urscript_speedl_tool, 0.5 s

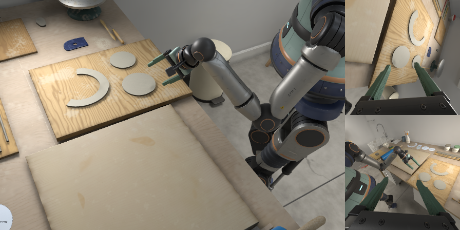R 188 507 1189, -18 52 -83, -90 24 35, 80. L 5 777 897, -53 75 39, -65 -66 39, 67. Camera 917, 5 74 68, 100 -6 0

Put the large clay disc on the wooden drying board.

speedl(in_tool([0.000, 0.000, 0.000, 0.00, 0.00, 0.00]), a=5) # right
rq_move(0) # right
speedl(in_tool([0.025, 0.040, -0.056, 0.40, 0.19, -0.13]), a=5) # left
rq_move(0) # left
